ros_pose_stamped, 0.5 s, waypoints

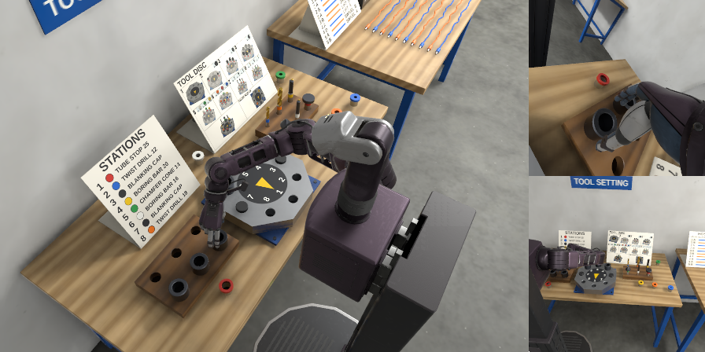R 412 -3 886, 0 0 -100, -37 93 0, 73, tips 13 -3 105, 20 81 105, 5 82 105, -8 34 55, -18 33 50. Base. Camera -47 472 1997, 33 -52 -79, -84 -54 1
pose: {position: {x: 0.4117, y: -0.0026, z: 0.8863}, orientation: {x: -0.191, y: 0.982, z: 0.000, w: 0.000}}
gripper: {position: 0.0726}
thumb: {thumb_x: 0.0127, thumb_y: -0.0034, thumb_z: 0.1045}
index: {index_x: 0.0201, index_y: 0.0814, index_z: 0.1052}
middle: {middle_x: 0.0048, middle_y: 0.0821, middle_z: 0.1047}
ring: {ring_x: -0.0084, ring_y: 0.0337, ring_z: 0.0551}
little: {little_x: -0.0183, little_y: 0.0333, little_z: 0.0497}
base: {forward: 0.0000, left: 0.0000, turn_left: 0.000}

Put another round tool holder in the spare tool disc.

pose: {position: {x: 0.4133, y: -0.0032, z: 0.8436}, orientation: {x: -0.189, y: 0.982, z: 0.000, w: 0.001}}
thumb: {thumb_x: 0.0128, thumb_y: -0.0040, thumb_z: 0.1038}
little: {little_x: -0.0180, little_y: 0.0333, little_z: 0.0489}
base: {forward: 0.0000, left: -0.0001, turn_left: 0.000}
